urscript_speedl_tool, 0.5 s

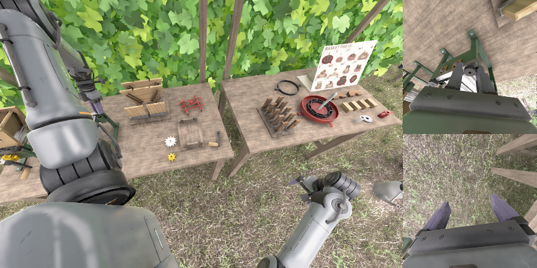R 465 682 75, 0 100 0, -54 0 84, 94. L -572 578 485, -15 96 -25, 87 1 -49, 33. Base. Head 57 60. Camera 744, 0 87 50, 100 0 0

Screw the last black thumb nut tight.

speedl(in_tool([0.000, 0.000, 0.000, 0.00, 0.00, 0.00]), a=5) # right
rq_move(0) # right
speedl(in_tool([-0.007, 0.000, 0.001, -0.28, 0.49, -1.95]), a=5) # left
rq_move(167) # left
set_base([0.000, 0.000, 0.000])
set_head([0.00, 0.00])
